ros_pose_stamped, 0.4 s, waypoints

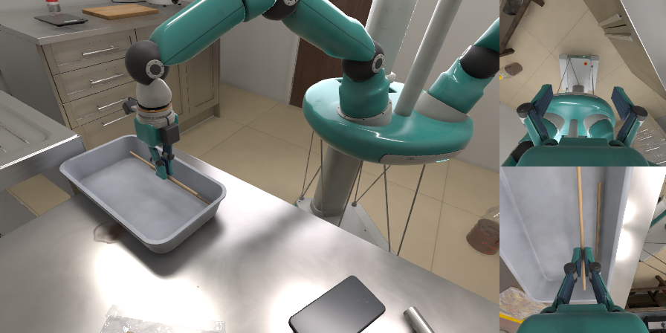R 255 -730 68, 0 0 -100, -66 75 0, 4. L 437 -37 280, 0 0 -100, 0 -100 0, 96. Camera 769 -665 465, -77 19 -61, 20 98 6
right_pose: {position: {x: 0.2551, y: -0.7296, z: 0.0682}, orientation: {x: 0.351, y: -0.936, z: -0.001, w: 0.001}}
right_gripper: {position: 0.0042}
left_pose: {position: {x: 0.4375, y: -0.0368, z: 0.2796}, orientation: {x: 1.000, y: 0.000, z: 0.000, w: 0.000}}
left_gripper: {position: 0.0960}

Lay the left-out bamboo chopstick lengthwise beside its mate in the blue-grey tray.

right_pose: {position: {x: 0.2555, y: -0.7309, z: 0.0213}, orientation: {x: 0.351, y: -0.936, z: 0.001, w: 0.001}}
right_gripper: {position: 0.0000}
left_pose: {position: {x: 0.4376, y: -0.0371, z: 0.2795}, orientation: {x: 1.000, y: 0.000, z: 0.000, w: 0.000}}
